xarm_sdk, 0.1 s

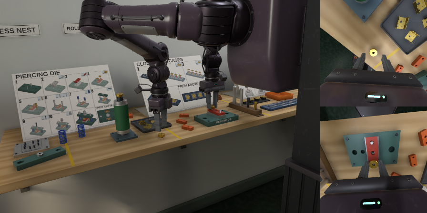R 458 -69 63, 0 0 -100, -1 100 0, 27. L 386 231 49, 0 0 -100, 64 -76 1, 48. Base. Camera -466 633 399, 87 -41 -28, -44 -90 -5
right.set_servo_cartesian([457.9, -69.3, 63.3, 180.0, -0.2, -179.5])
right.set_gripper_position(205)
left.set_servo_cartesian([385.8, 231.0, 48.8, 179.7, 0.0, 40.2])
left.set_gripper_position(374)
base.move(0.0, 0.0, 0.0)

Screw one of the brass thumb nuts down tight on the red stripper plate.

right.set_servo_cartesian([458.1, -69.2, 62.7, 179.7, 0.1, -209.0])
right.set_gripper_position(1)
left.set_servo_cartesian([385.7, 231.2, 48.3, 179.7, 0.0, 40.2])
base.move(0.2, 0.1, 0.0)
